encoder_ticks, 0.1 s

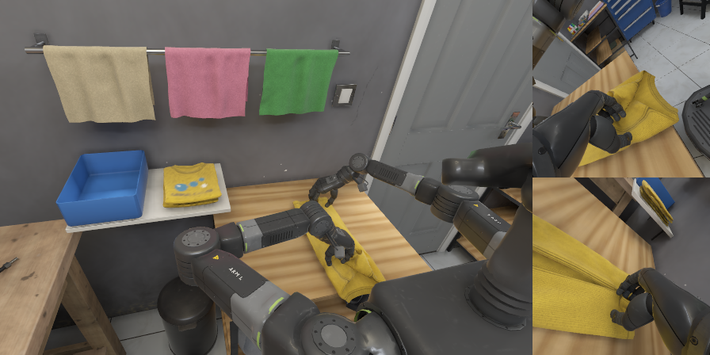R joints 85 21 -84 49 113 -59 -61, 643 -83 32, 7 2 -100, 20 98 4, 30, tips 15 24 124, 21 69 126, 4 70 125, -12 70 121, -27 71 109. L joints 82 34 -88 116 79 -53 -3, 374 -12 45, -1 0 -100, -11 99 0, 30, tips 15 -24 124, 21 -69 125, 4 -70 125, -12 -70 122, -28 -72 109. Torso joints 234. Base. Camera -87 374 731, 78 -24 -58, -25 -97 6
3014,2281,1089,2608,3330,1377,1354,30,15,24,124,21,69,126,4,70,125,-12,70,121,-27,71,109,2980,2436,1052,3367,2953,1441,2016,30,15,-24,124,21,-69,125,4,-70,125,-12,-70,122,-28,-72,109,234,0,0,2048

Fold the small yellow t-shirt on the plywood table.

3030,2289,1081,2636,3315,1382,1408,30,15,24,124,21,70,126,4,70,125,-12,69,122,-27,71,109,2991,2473,1066,3388,2973,1430,2015,31,15,-24,124,21,-69,125,4,-69,125,-12,-70,121,-27,-72,109,234,0,0,2048
